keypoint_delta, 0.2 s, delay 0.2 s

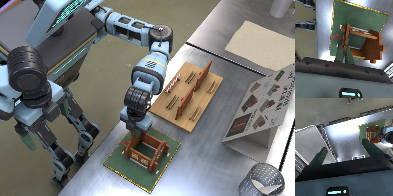R -210 618 402, 1 100 0, 52 0 86, 110. L 14 925 592, 0 100 0, 85 0 -52, 7. Base. Camera 1045, 5 77 64, 100 -7 0

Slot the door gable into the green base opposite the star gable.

R500500500 L500508500504501497496501502 B500500500
